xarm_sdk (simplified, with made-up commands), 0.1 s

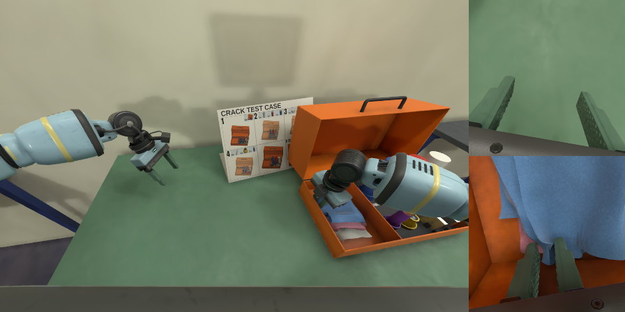R 439 -302 30, 3 2 -100, -94 -33 -3, 17. L 506 234 115, -10 -35 -93, -97 26 1, 70. Base. Head 0 44. Camera 148 0 549, 72 0 -70, 0 -100 0
right.set_servo_cartesian([438.6, -302.1, 30.5, -178.2, 0.5, -70.9])
right.set_gripper_position(135)
left.set_servo_cartesian([505.5, 234.4, 115.3, 179.5, -21.5, -104.7])
left.set_gripper_position(537)
base.move(0.0, 0.0, 0.0)
head.move(0.1, 44.0)

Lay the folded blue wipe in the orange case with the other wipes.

right.set_servo_cartesian([438.5, -301.4, 30.0, -178.2, 0.5, -70.9])
right.set_gripper_position(136)
left.set_servo_cartesian([505.6, 234.6, 115.4, 179.5, -21.5, -104.7])
base.move(0.0, 0.1, 0.0)
head.move(0.1, 44.1)
